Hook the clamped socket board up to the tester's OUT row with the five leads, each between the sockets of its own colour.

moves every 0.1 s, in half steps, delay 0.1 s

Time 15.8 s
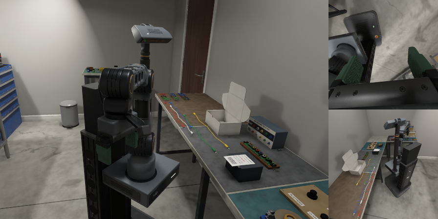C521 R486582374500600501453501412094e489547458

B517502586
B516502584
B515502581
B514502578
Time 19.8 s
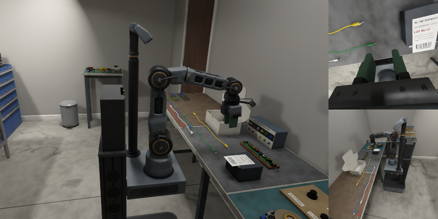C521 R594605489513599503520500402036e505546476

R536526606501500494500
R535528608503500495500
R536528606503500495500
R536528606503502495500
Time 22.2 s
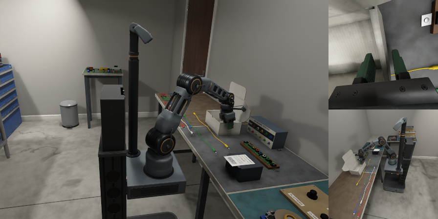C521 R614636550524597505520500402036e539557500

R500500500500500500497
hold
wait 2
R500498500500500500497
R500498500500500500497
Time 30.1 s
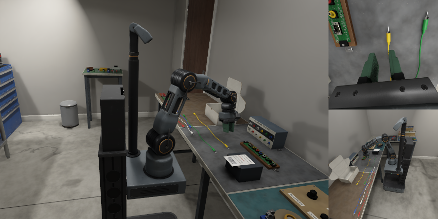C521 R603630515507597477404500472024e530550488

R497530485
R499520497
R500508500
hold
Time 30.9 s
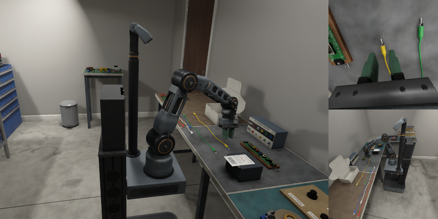C521 R602636512505597477402500478024e531551488

R502546501
R502544501500496500500
R502536501
R500526500
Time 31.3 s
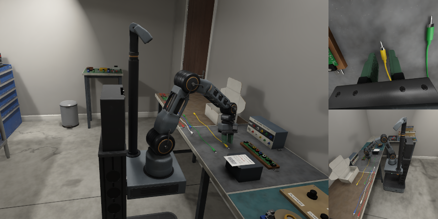C521 R603645512505597476403499476024e535553490

R500520500
R500518500
hold
hold
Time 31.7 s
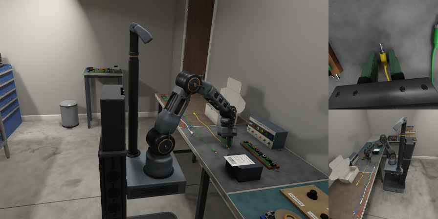C521 R603649512505597476403499476024e537553491

hold
R501500498500500500476
hold
hold
hold
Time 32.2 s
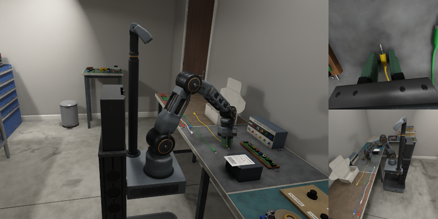C521 R603649512505597476403499476016e537553491

hold
hold
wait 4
R499500502
hold
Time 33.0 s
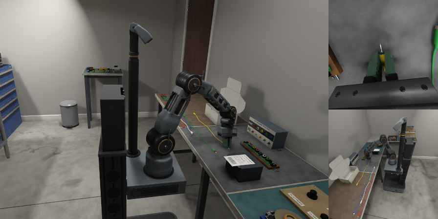C521 R603649512505597476403499476010e537553491

hold
hold
R500480500
R503460499500496500500
R519444494501482498500
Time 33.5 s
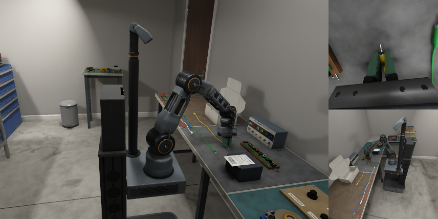C521 R603646512505597476403500476010e535552490

R537446490500466500500
R555456486498450499500
R565472485498440499500
R569480490498434499500
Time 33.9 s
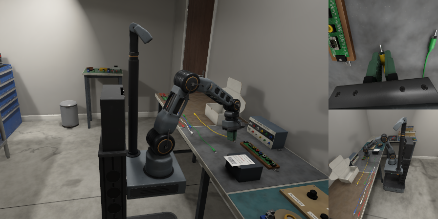C521 R611636510512597479413500450010e535552488

R567480498498434499500
R559482509498434499500
R553482519500434500500
R546484532500434500500
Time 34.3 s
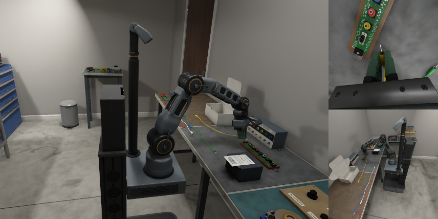C521 R624632510520597486445499416010e540555489

R542484545501434498500
R535486557501434498500
R532488563498434499500
R534492564498438499500
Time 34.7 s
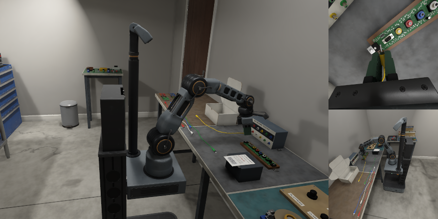C521 R633629520524597498490500401010e545558492

R535498557500448500500
R542510545501464498500
R546522529500480500500
R542526516
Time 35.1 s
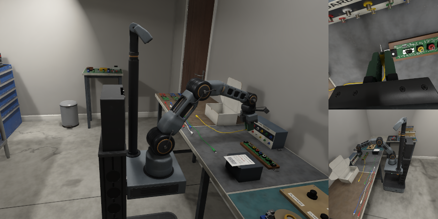C521 R641630531524597505522500403010e554564496

R532522508
R516512504501500498500
R506504501
hold
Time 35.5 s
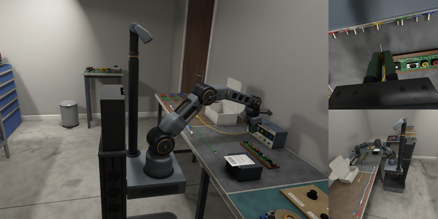C521 R646634533524597506524500403010e558568497

hold
R511498501
R519498503499500502500
R525500504
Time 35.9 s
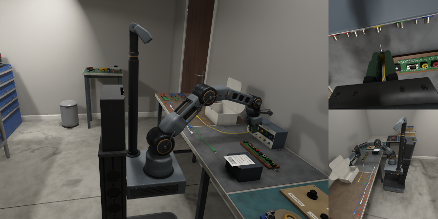C521 R648633533523597506524500403010e559570498

R523500503501500503500
R519500503
R512500502
R508500502
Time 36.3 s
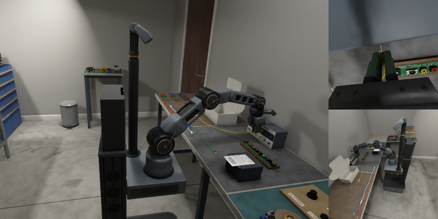C521 R652634534522597506524500403010e563574499

R508498502
R506500501
hold
hold
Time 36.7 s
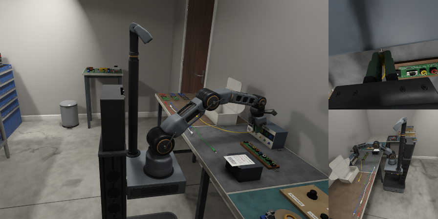C521 R653633534522597506524500403010e564575499

R508500502
R514500503
R519500503
R519502503
R522502505
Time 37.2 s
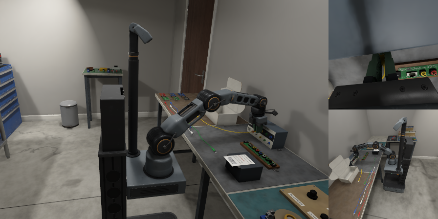C521 R655633535521598506524500403010e566578500

R520502504
R520502504
hold
hold
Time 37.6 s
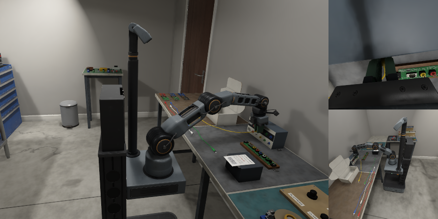C521 R656633535520598505524500403010e568581501

R508500502
R500500500500500496510
R498500499500500496508
hold
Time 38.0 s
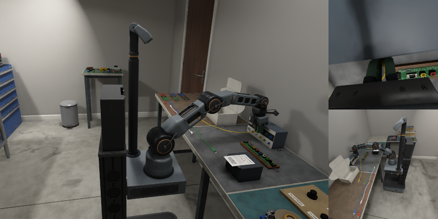C521 R656634535521598505524500403014e567579500

hold
R500498500
R494482499
R488462498
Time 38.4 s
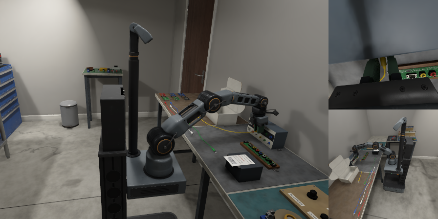C521 R655632534522597505524500403018e566578500

R474446497
R461444502500494500506
R442454528500478500500
R429472560500462500500
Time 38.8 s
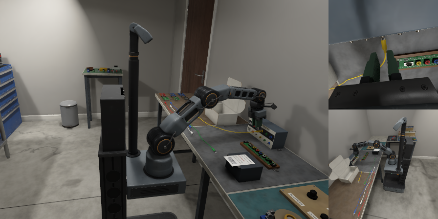C521 R647622536522597507530500405018e559570499

R426488583500452500500
R426496587500448500500
R427500590500448500500
R427500590500448500500
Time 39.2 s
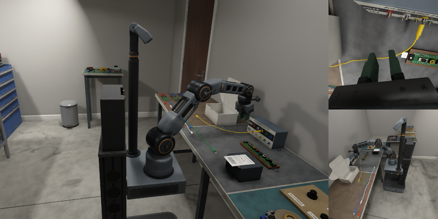C521 R632620554519597514562500422024e550565502

R428500588500448500500
R426500587500450500500
R425500589500450500500
R425500589502450501500
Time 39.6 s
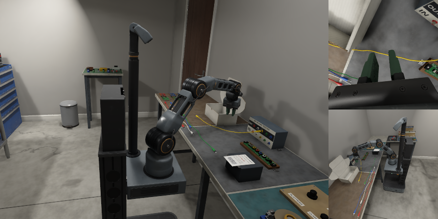C521 R616620572512597520586499449024e545564508

R428500588502450501500
R428500588500450500500
R426504587500450500500
R426508587500450500500
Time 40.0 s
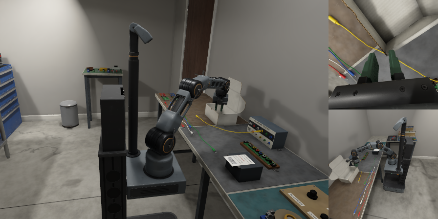C521 R601620591504597523599500483024e543567516

R426512587502448501500
R427516586500448500500
R427522586500448500500
R430530583502448501500
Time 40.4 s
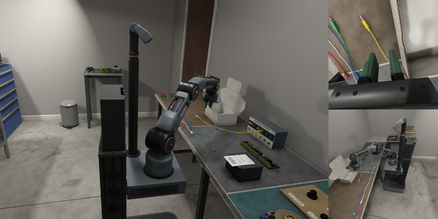C521 R586624609495597523598500521024e541575527

R440536570502454501500
R453540554500464500500
R471540532500480500500
R490536515502492501500
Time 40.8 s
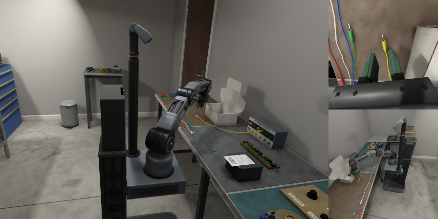C521 R575632620489597521589500545024e540585535

R499520502
R501508498500500500500
hold
hold
R503518499500502500500
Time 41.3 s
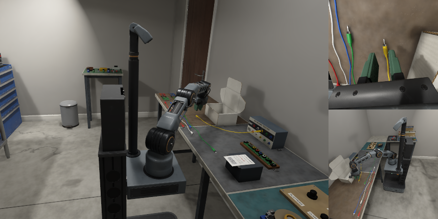C521 R575634621489597521589500546024e540585536

R503536499500504500500
R504548497500506500500
R504546497
R504540497
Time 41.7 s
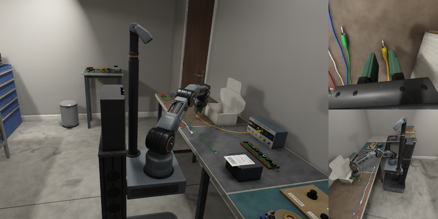C521 R576642620489597522590500544024e540585536

R503530499500502500500
R500522500
R500516500
R500510500
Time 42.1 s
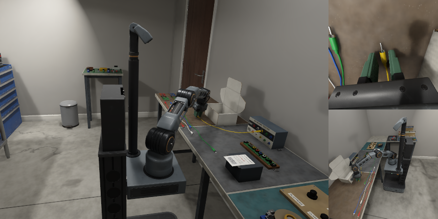C521 R576648620490597522590500543024e541586536

hold
hold
R500498500500500500476
hold
hold
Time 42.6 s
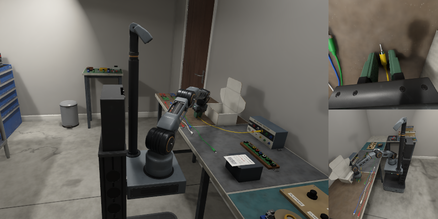C521 R576649620490597522590500543024e541586536

hold
hold
hold
hold
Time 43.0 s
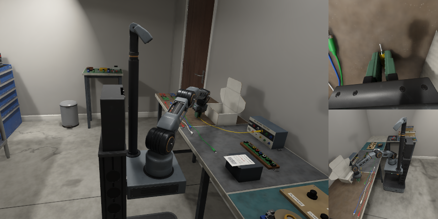C521 R576649620490597522590500543010e541586536

hold
R500480500
R501458494498500499500
R512446470488496493500
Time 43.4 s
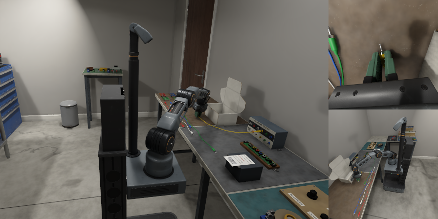C521 R576645620490597521590500543010e540585536

R525450441474492489500
R539464414462488482500
R547476396454486475500
R552484387450484471500
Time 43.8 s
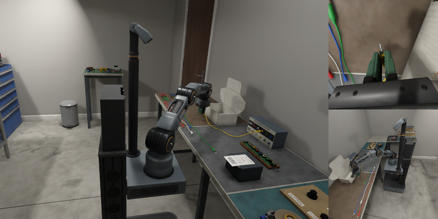C521 R583637604501600498587500550010e540580532

R553484385451484469500
R554482386452484467500
R553482388454484468500
R552482390456482467500
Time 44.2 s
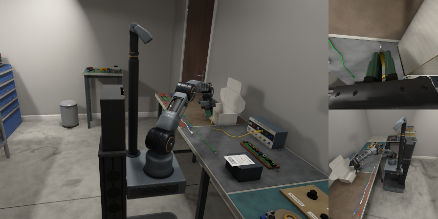C521 R594633581525591467580500560010e538573526

R552482390459480467500
R554480391462476468500
R553480392466474470500
R551482396472472471500
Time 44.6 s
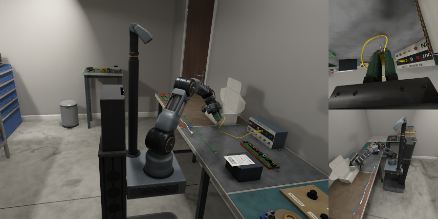C521 R605629559550572452569500572010e535564517

R552482394477470472500
R554482395480468473500
R552482399482466474500
R551484400485464474500
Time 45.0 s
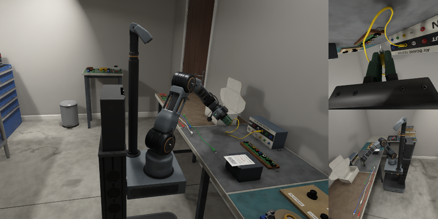C521 R616625538572554457551500586010e532555504

R549484399486464475500
R549484399488464475500
R549486404491462475500
R547490409493464476500
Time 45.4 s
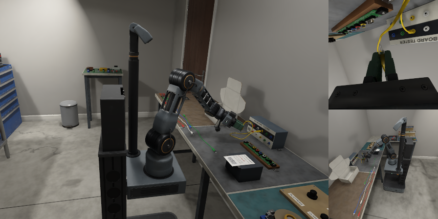C521 R627622517590536475527500596010e528551491

R544500419494470481500
R540520442496480486500
R538536468499488493500
R529538488
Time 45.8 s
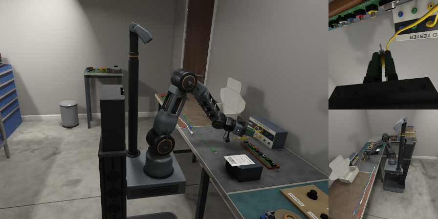C521 R635625505596526489511500599010e533551487

R521532495498498499500
R510518499
hold
hold
